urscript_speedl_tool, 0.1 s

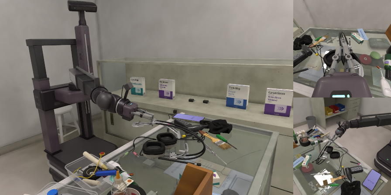R 3 253 672, 88 21 -42, -43 2 -90, 4. Camera 396, -1 26 97, 100 3 0

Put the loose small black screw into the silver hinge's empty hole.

speedl(in_tool([0.000, 0.000, 0.000, 0.00, 0.00, 0.00]), a=5)
rq_move(254)
